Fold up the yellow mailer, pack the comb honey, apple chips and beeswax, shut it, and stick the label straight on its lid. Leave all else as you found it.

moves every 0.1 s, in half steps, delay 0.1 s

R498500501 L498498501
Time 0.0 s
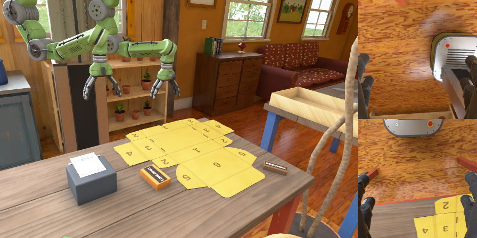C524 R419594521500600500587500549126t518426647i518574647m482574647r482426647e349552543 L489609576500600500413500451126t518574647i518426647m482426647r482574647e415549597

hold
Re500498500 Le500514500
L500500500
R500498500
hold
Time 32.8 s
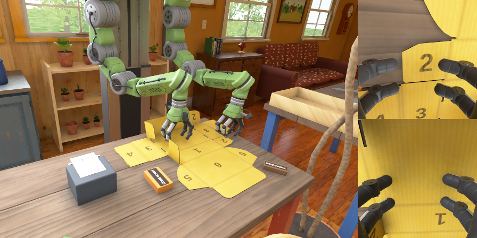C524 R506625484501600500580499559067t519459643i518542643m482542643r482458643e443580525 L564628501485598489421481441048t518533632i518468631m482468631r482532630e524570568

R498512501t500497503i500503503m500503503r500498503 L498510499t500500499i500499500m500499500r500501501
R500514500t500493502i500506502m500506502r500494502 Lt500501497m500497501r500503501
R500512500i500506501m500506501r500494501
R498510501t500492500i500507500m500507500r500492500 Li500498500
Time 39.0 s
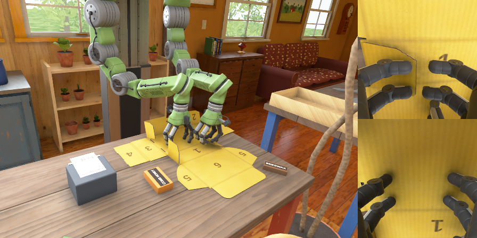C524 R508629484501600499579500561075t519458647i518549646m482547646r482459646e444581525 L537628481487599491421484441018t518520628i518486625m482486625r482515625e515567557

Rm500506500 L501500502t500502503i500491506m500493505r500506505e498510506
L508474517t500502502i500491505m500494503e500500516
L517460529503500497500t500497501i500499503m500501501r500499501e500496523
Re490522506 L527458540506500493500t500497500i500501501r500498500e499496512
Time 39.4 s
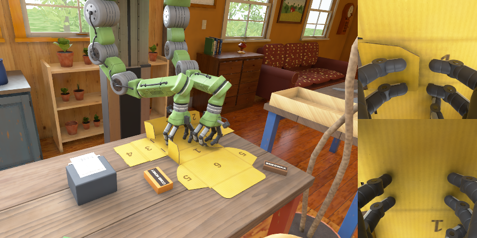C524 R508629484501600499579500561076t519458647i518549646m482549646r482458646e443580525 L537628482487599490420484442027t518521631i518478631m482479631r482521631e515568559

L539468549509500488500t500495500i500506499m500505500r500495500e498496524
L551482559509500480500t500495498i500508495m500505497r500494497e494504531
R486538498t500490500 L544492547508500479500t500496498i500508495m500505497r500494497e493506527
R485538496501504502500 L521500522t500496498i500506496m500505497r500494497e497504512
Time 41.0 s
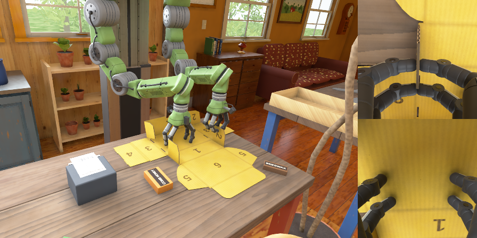C524 R508630484501600500581500558086t519451647i518552646m482553646r482459645e444581525 L549621497502600497419500441000t519507630i518493630m482494630r482506630e514569567

Lt500483488i500525480m500524482r500476481
hold
hold
Li500526479
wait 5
L498502493
hold
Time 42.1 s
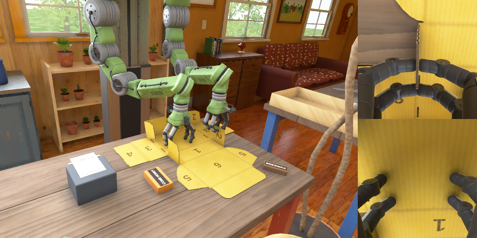C524 R508630484501600500581500558086t519451647i518552646m482553646r482459646e444581525 L549621497502600497419500441000t519507630i518493630m482495629r482505629e514569567

L499502496
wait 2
L496500501499500498500
L492498506493500494500
L484498514488500491500
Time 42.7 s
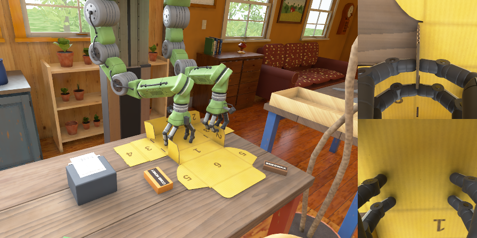C524 R508630484501600500581500558086t519451647i518552646m482553646r482459645e444581525 L548620497503600496419500441000t519507630i518493630m482495629r482505629e513569567

L477500525484500490500
L473504532483500487500
L469510537483500487500
L467518539486500490500
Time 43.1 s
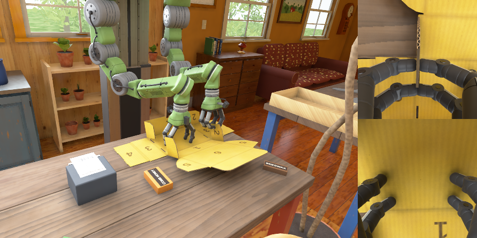C524 R508630484501600500581500558086t519451647i518552646m482553646r482459645e444581525 L544620503513598482420500441000t519506630i518493631m482495629r482505629e505576584

L469526537488500491500
L472534536490500491500
L473540532493500494500
L479542525
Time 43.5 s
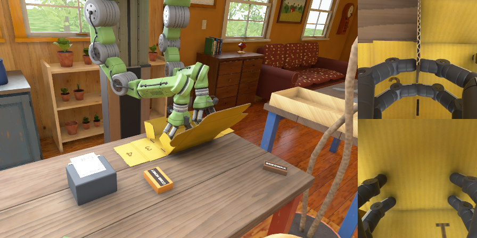C524 R508630484501600500581500558086t519451647i518552646m482553646r482459645e444581525 L539623509520594473420500441000t519506630i518493631m482495629r482505629e500579596

R487538495 L485540517
L491540510503500503500
R487534495 L495542505505500503500
R484516498501500502500 L495548503507500504500
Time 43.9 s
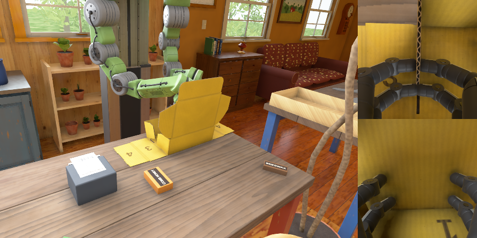C524 R508630484501600499581500558086t519451647i518553646m482554646r482459646e444581525 L536629514521594472420500441000t519506630i518493630m482495629r482505629e497581602

R483494502501498502500t500499500i500497501m500496501r500490501 L495556505507500506500
R489458501t500503500i500494501m500495501r500494501 L496556507i500527482
R498420499t500505500i500498500m500497500r500504500
R499406496t500506500i500496500m500496500 L496548507509500504500
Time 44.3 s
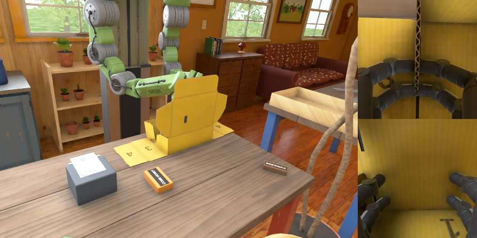C524 R505625484500600500581500559086t519449647i518551647m482551647r482451647e443580525 L535632514520594472420499441000t519506628i518491628m482495629r482505629e497581603

R490412491502500499500t500504500i500496500m500496500
R455446474506500493500i500496500m500495500r500504498 L496548507507500504500
R418482458509500490500i500496500m500495499r500505495
R401502451512500487500t500501500i500496498m500495497
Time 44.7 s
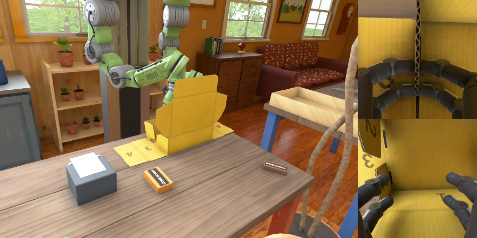C524 R498608481504600502581496559076t519455647i518547647m482546647r482457646e437573525 L535632514520594472420499441000t519506628i518491628m482495629r482505629e497581602

R402506449512500487500t500503498i500495497m500495495r500504494
R406510450511500490500t500504497i500495494m500495494
R410516449508500492500t500505493i500495493m500496493r500504493
R419534446t500505493i500496493m500496493
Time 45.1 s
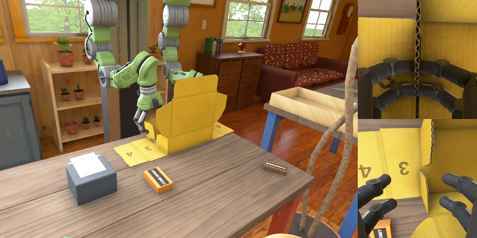C524 R478608473513599509579484558067t519458645i518541644m482539642r482462640e429574525 L535632514520594472420500440000t519506628i518491628m482495629r482505629e497581602

R426554443502500501500t500505493i500496493m500496493r500504493
R432564445t500504495i500496493m500496493r500503495
R439566449i500496494
R465566468t500502497
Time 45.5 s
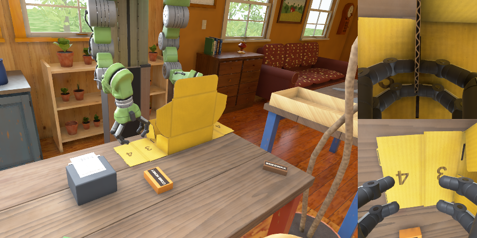C524 R461618462516598512579480558054t519464636i518534634m482533633r482467632e425577523 L535632514520594472420500441000t519506628i518491628m482495629r482505629e497581602

R493562488498500501500t500503495
R503540497t500503499i500497499m500496499r500504499
Rt500506500i500490497m500490497r500510497
Rt500501499i500501500m500501500r500499500
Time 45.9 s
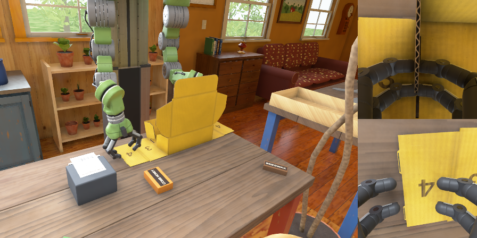C524 R456630458516598511579480558048t519468632i518531631m482531630r482469630e424581523 L535632514520594472420500440000t519506628i518491628m482495629r482505629e497581602

Ri500503501m500504501
hold
hold
R505504495
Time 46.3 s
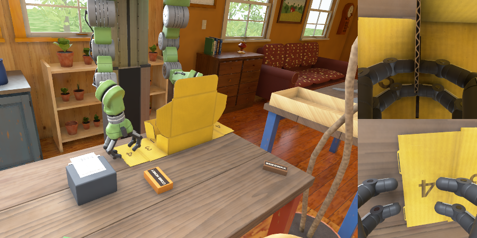C524 R456630458516598511579481558047t519469631i518531631m482532630r482468630e424582523 L535632514520594472420500440000t519506628i518491628m482495629r482505629e497581602

hold
R505502497
hold
hold
hold
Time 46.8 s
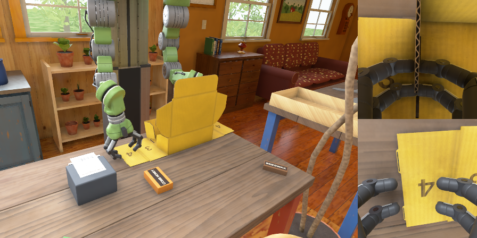C524 R456630458516598511579481558047t519469631i518531631m482532630r482468630e424582523 L535632514520594472420500440000t519506628i518491628m482495629r482505629e497581602

R507510496500508500500
R509518496500516500500
R509518498491514494500
R504516499482510489500
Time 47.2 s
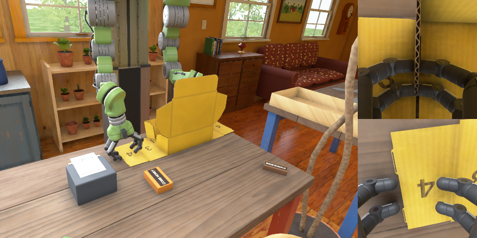C524 R457632458517598509583481553047t519469631i518531631m482532630r482468630e424583523 L535632514520594472420500440000t519506628i518491628m482495629r482505629e497581602

R506510500487514493500
R510508501497524497500
R515508498501538498500t500499501
R518510496504544499500
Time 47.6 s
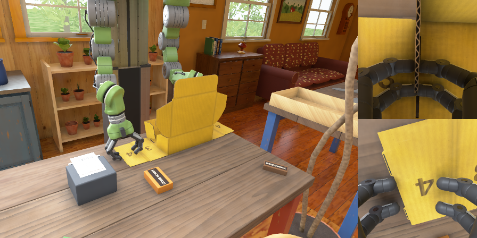C524 R458632457521598497589482542049t519467630i518531631m482532630r482468630e422586530 L535632514520594472420500440000t519506628i518491628m482495629r482505629e497581602

R515508498518530503500
R510508501533512507500t500506500
R510504501543498509500t500509500
R510500501548490513500t500511499
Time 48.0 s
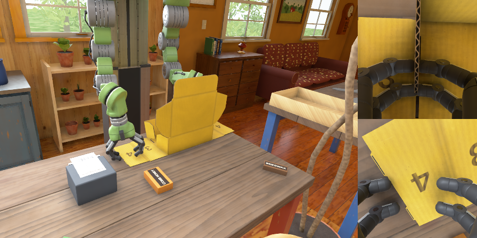C524 R459633456515598513595482524055t518461632i518531631m482532630r482468630e426582519 L535632514520594473420500440000t519506628i518491628m482495629r482505629e497581602

R512498503550476515500t500512498
R514498510545462516500t500512497r500500501
R514498516528454511500t500512497
R512500518510452503500t500512497r500500502
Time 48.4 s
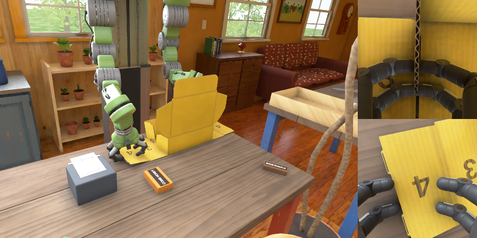C524 R459631458499591541590483539051t518464632i518531631m482532630r482468629e432572504 L535632514520594473420500440000t519506628i518491628m482495629r482505629e497581602

R506498518496446493500
R499494518486440484500t500511496
R497488518474444466500t500510496
R496484514469454455500r500502500
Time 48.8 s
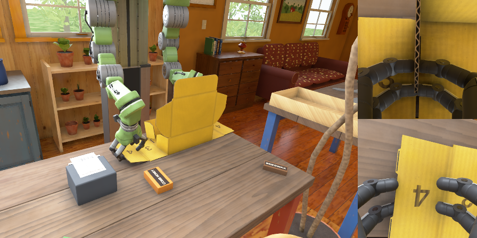C524 R458630461491594532565482574045t518471630i518531631m482532630r482467632e433569508 L535632514520594473420500440000t519506628i518491628m482495629r482505629e497581602

R499488510479474470500t500505499
Rt500502501r500504499
Rt500500502r500505498
Rt500499502
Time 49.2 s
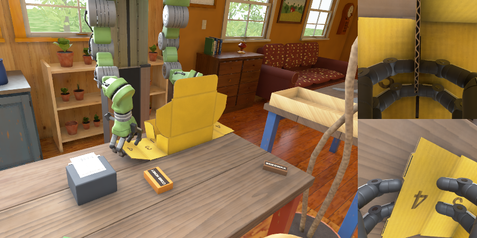C524 R458628462504598519549482585041t518475629i518531631m482532630r482468631e427574521 L535632514520594472420500440000t519506628i518491628m482495629r482505629e497581602

Rt500497501r500500499
Rt500496501
R506494502499504498500t500495501
R514482508494510492500t500496500
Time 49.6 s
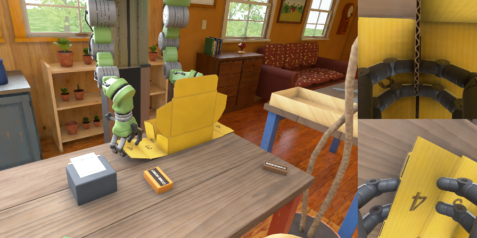C524 R458628462505598519549482585044t518471631i518531631m482532630r482468631e427574521 L535632514520594472420500440000t519506628i518491628m482495629r482505629e497581602

R523464514494514492500
R534440519499516496500
R546428522503518497500e505462505 Le500508500
R557428527505524497500
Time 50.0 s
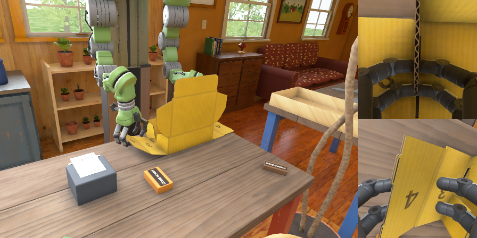C524 R463617466511598514557482580048t518468631i518531631m482532630r482467631e426573525 L535632514520594472420499440000t519506628i518491628m482495629r482505629e497581602

R566434534505528497500r500502500
R573444538507528496500
R578456541508526494500r500503499
R578468543508524492500r500503499
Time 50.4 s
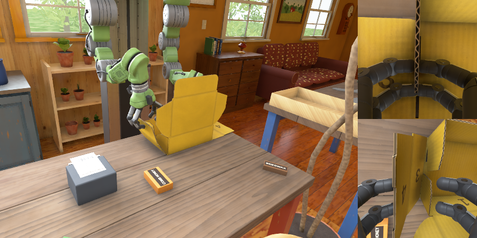C524 R478603475517597515572477566048t518468631i518531631m482532630r482467631e428568526 L535632514520594472420499440000t519506628i518491628m482495629r482505629e497581602

R572478542506518493500
R559490534505508495500
R517498505506500493500
R453502459509498490500t500501500
